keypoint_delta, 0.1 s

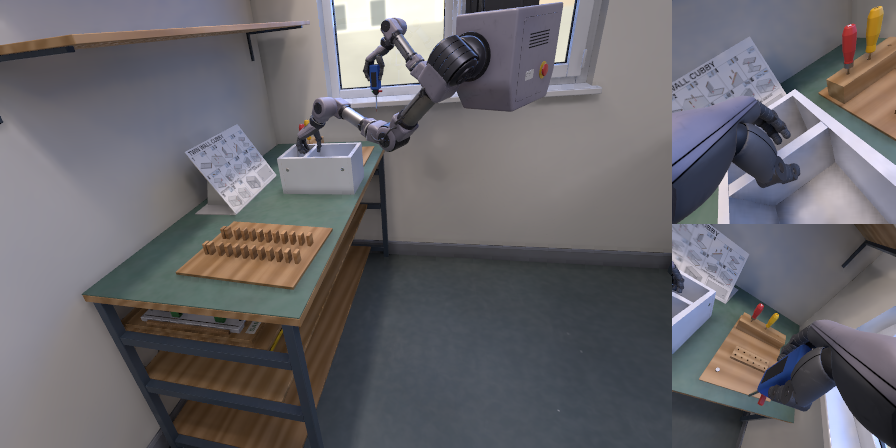R 156 227 1826, 0 100 1, -90 -1 44, 36, tips 16 22 124, 23 73 125, 5 73 124, -13 73 121, -33 69 109. L -152 454 1565, 6 98 20, 91 3 -41, 39, tips 15 -20 125, 23 -74 126, 5 -74 125, -13 -75 122, -34 -75 109. Base. Camera 1417, -5 47 88, 99 11 0

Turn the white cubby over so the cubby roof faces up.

R500499500486499506513499494t504539485i498476492m500490497r500494499l500501500 L502530507495501502504501499t500500500i500500500m500500500r500500500l500500500 B500500500
